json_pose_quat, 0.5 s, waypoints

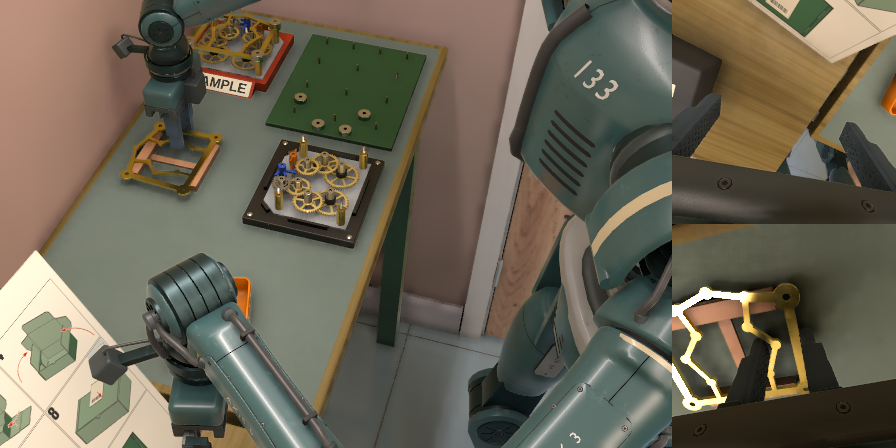R 585 -368 20, -2 1 -100, -24 -97 -1, 29. L 456 205 137, 0 0 -100, 0 -100 0, 110. Base. Camera 331 665 940, 1 -68 -73, -100 -3 1
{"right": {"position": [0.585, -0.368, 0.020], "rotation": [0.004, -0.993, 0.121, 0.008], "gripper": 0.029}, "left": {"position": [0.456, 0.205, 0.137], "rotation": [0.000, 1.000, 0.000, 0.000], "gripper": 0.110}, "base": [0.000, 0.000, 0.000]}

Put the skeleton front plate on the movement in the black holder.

{"right": {"position": [0.584, -0.367, 0.039], "gripper": 0.000}}
